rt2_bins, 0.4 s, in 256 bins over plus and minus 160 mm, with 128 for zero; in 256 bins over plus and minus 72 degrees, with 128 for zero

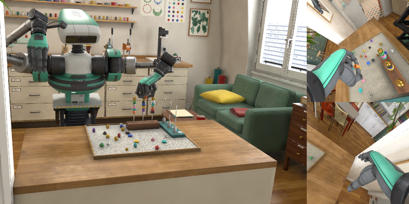R 575 -176 358, 0 0 -100, 100 0 0, 96, tips 15 -12 123, 21 106 124, 4 106 125, -13 107 122, -28 104 102. L 502 286 193, 1 0 -100, -13 99 0, 3, tips 18 -34 106, 19 -59 108, 6 -45 64, -10 -41 57, -22 -41 52. Base. Camera 1923 -144 563, -92 30 -25, 30 95 5

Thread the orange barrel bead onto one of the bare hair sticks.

0 128 128 128 128 128 128 0 128 128 128 128 128 128 128 128 128 128 128 128 128 128 128 88 178 128 128 128 109 254 128 128 128 128 128 128 128 128 128 128 128 128 128 128 128 128 128 128
